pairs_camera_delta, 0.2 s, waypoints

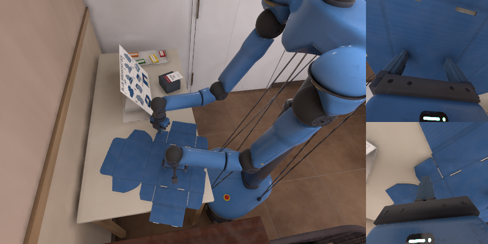R -125 52 1132, -3 60 80, 88 40 -27, 0. L -39 240 1046, 0 46 89, -99 -14 7, 93. Base. Camera 1002, 3 -59 -80

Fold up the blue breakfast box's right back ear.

R: position x=+6 y=-35 z=+34 rotation rx=+0.3 ry=+0.3 rz=-0.2 | L: position x=+1 y=+9 z=+11 rotation rx=+0.5 ry=+0.2 rz=-0.1 grip=+1 | base forward=+0 left=+0 turn_left=+0.0
